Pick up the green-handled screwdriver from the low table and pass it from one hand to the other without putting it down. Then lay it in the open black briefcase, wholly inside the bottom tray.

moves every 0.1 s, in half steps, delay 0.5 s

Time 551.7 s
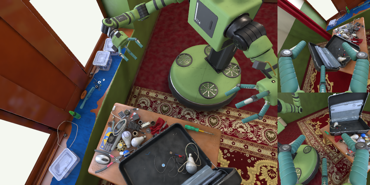C564 R470680386564531429438466429102e478687474 L558642295411535471482533593102e634687319

hold
R500504500 L500504500
R500512500e500512500 L500514500e500512500
R500528500e500528500 L500528500e500526500
R500542500e500542500 L500542500e500542500
R500554500e500550500 L500552500e499552503
R500558500e503554501 L500558500e500558504
R500558500e503554501 L500558500e500558504
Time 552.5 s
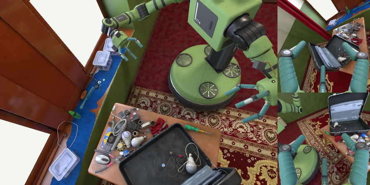C564 R470681386564531429438466430102e479688474 L558643295411535471482533593102e634688319

R500550500e500550500 L500552500e500550500
R500550500e500550500 L500550500e500550500
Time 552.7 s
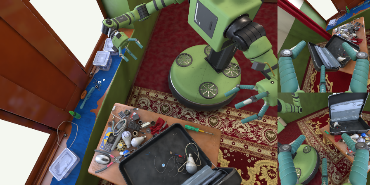C564 R470684386563531429438466430102e479691474 L558646295411535471482533593102e634692319

R500546500e500548500 L500546500e499546498
R500548500e500548500 L500548500e500548500
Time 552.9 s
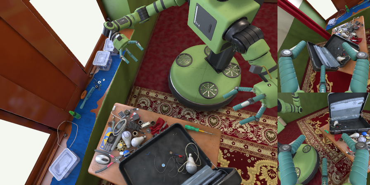C564 R470689386564531429438466429102e479696474 L558651295411535471482533593102e634697319

R500548500e500548500 L500548500e500548500
R500550500e500548500 L500550500e500548500
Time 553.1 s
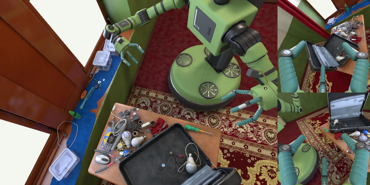C564 R470694386563531429438466430102e479701474 L558656295411535471482533593102e634702320

R500548500e500548500 L500548500e500548500
R500546500e500546500 L500546500e499544498
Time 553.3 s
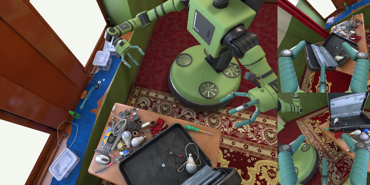C564 R470697386564531429438466430102e479703474 L558659295411535471482533593102e634704320

R500544500e500546500 L500544500e499544498
R500544500e500546500 L500544500e501544497
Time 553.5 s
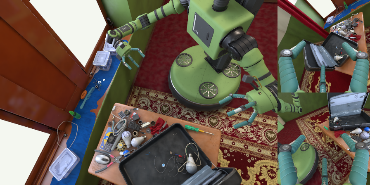C564 R470702386563531429438466430102e479708474 L558664295411535471482533593102e634709320

R500544500e499548498 L500546500e501546497
R500540500e497546499 L500540500e501542494
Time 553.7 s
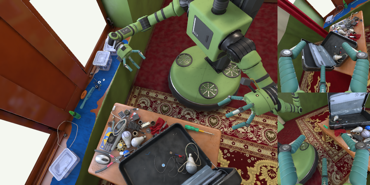C564 R470707386564531429438466430102e479714474 L558669295411535471482533593102e634715320

R500530500e497536499 L500530500e499530494
hold
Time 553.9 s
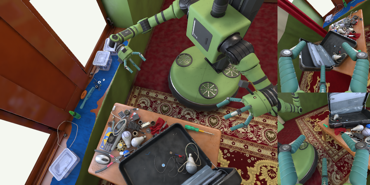C564 R470711386563531429438466430102e479719474 L558673295411535471482533593102e634719320

hold
hold
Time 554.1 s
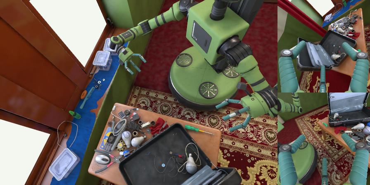C564 R470716386563531429438466430102e479723474 L558677295411535471482533593102e634724319

hold
hold
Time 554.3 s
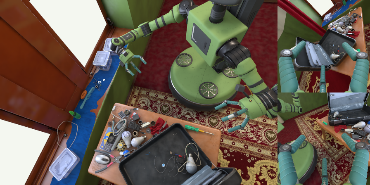C564 R470719386563531429438466430102e479725474 L558681295411535471482533593102e634726319

hold
R523506476505506497500
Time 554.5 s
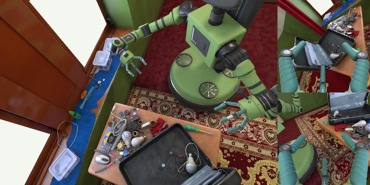C564 R470720386564531429438466430102e478727474 L558682295411535471482533593102e634727319

R546512452512510493494
R568518431516516488500
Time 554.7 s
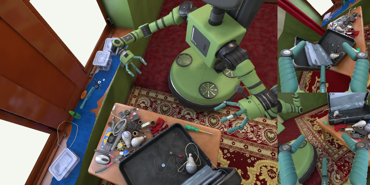C564 R470720386563531429438466430102e478727474 L558682295411535471482533593102e634727319

R573518424518518487492
R579520420518520487500
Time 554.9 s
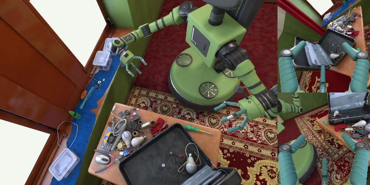C564 R470720386563531429438466430102e478727474 L558682295411535471482533593102e634727319

R583520415519520486496
R585520414519520486500
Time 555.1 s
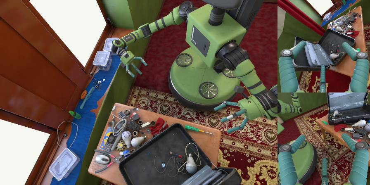C564 R473721382562532428435469430100e479729474 L558682295411535471482533593102e634727319

R583520415521520485497
R583520415519520486500
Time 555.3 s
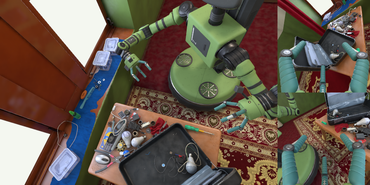C564 R480723376559533427430476433092e480730473 L558682295411535471482533593102e634727319

R583520415519522486496
R585520414519522486500
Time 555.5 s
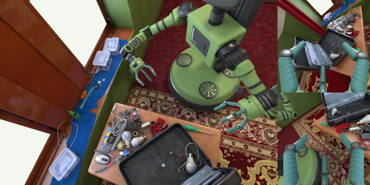C564 R487725368556535425425483436088e481732470 L558682295411535471482533593102e634727319

R582520413521522485497
R584520412521520485500
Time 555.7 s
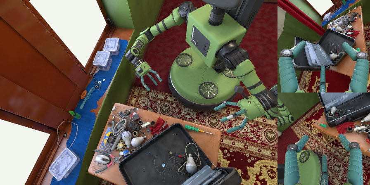C564 R493726362554537424422489438086e481732468 L558682295411535471482533593102e634727319

R582522413522520486497
R583522415520522487500
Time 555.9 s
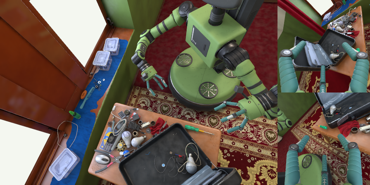C564 R503728352551540423417498444081e482732460 L558682295411535471482533593102e634727319

R582522413520522487496
R582522413519522486500e555494407
